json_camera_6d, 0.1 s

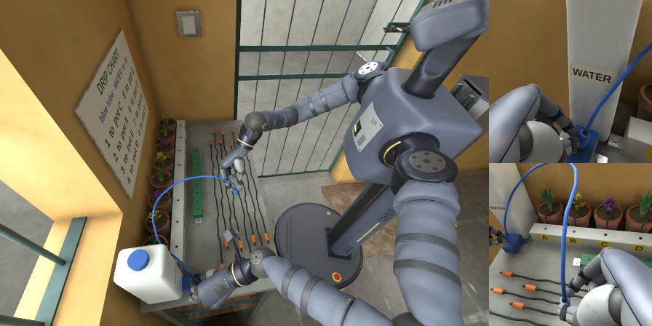R -30 80 723, 19 96 19, -98 19 5, 1, tips 15 36 125, 16 59 126, 7 45 63, -10 43 56, -22 42 50. L -140 336 618, -59 28 76, 61 -47 64, 0, tips 12 -43 124, 16 -53 125, 7 -44 70, -10 -41 62, -22 -40 56. Base. Camera 751, 6 -66 -75
{"right": {"position": [-0.030, 0.080, 0.723], "rotation": [-0.010, 0.191, -0.982, -0.981, 0.186, 0.046], "gripper": 0.001, "thumb": [0.015, 0.036, 0.125], "index": [0.016, 0.059, 0.126], "middle": [0.007, 0.045, 0.063], "ring": [-0.010, 0.043, 0.056], "little": [-0.022, 0.042, 0.050]}, "left": {"position": [-0.140, 0.336, 0.618], "rotation": [-0.538, -0.837, -0.106, 0.605, -0.471, 0.642], "gripper": 0.000, "thumb": [0.012, -0.043, 0.124], "index": [0.016, -0.053, 0.125], "middle": [0.007, -0.044, 0.070], "ring": [-0.010, -0.041, 0.062], "little": [-0.022, -0.040, 0.056]}, "base": [0.000, 0.000, 0.000]}

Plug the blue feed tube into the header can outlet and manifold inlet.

{"right": {"position": [-0.030, 0.080, 0.724], "rotation": [-0.010, 0.190, -0.982, -0.981, 0.186, 0.046], "gripper": 0.000, "thumb": [0.016, 0.051, 0.120], "index": [0.018, 0.043, 0.120], "middle": [0.006, 0.045, 0.063], "ring": [-0.011, 0.043, 0.056], "little": [-0.021, 0.041, 0.051]}, "left": {"position": [-0.139, 0.338, 0.619], "rotation": [-0.536, -0.837, -0.107, 0.607, -0.471, 0.640], "gripper": 0.002, "thumb": [0.014, -0.034, 0.125], "index": [0.015, -0.061, 0.126], "middle": [0.007, -0.044, 0.073], "ring": [-0.010, -0.041, 0.064], "little": [-0.021, -0.039, 0.058]}, "base": [0.000, 0.000, 0.000]}
